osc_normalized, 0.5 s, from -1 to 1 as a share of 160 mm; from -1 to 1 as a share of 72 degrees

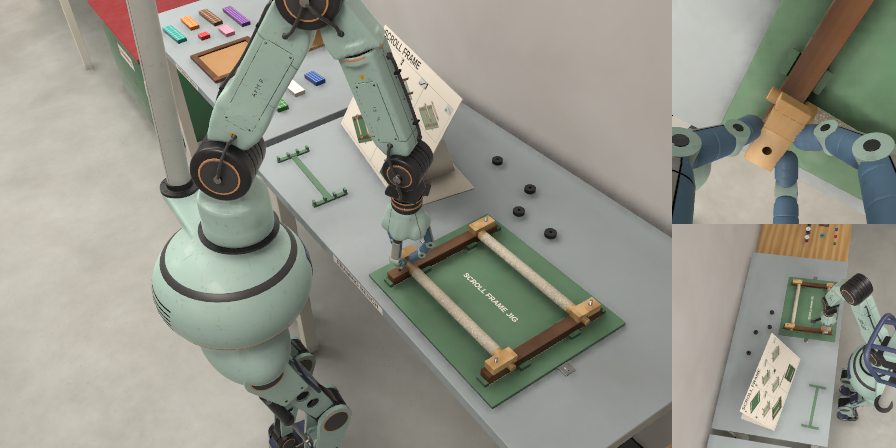R 247 -200 74, 0 9 -100, 1 -100 -9, 21, tips 0 -26 146, 12 9 143, -12 9 143. Base. Camera -298 -1018 1047, 33 67 -66, 86 -51 -10

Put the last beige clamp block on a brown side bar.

[0.000, -0.001, -0.080, 0.000, 0.000, 0.000, 0.92, 0.000, 0.000, 0.000, 0.000, 0.000, 0.000, 0.000, 0.000, 0.000, 0.000, 0.000, 0.000]
